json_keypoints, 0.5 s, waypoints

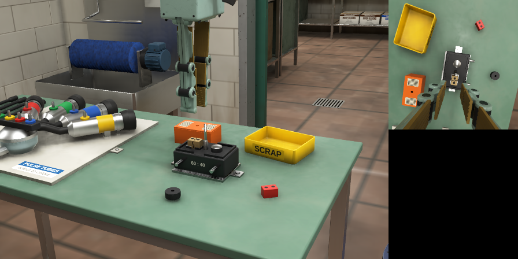R 742 -582 155, 0 -4 -100, 100 1 0, 34. Camera 1541 -139 424, -82 -46 -35, -47 88 -4
{"arm": {"points": [742.1, -577.6, 274.5, 715.2, -582.6, 154.5, 769.6, -581.8, 154.6]}}

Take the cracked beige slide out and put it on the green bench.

{"arm": {"points": [745.3, -582.7, 196.8, 718.0, -581.9, 76.8, 772.4, -582.6, 76.8]}}
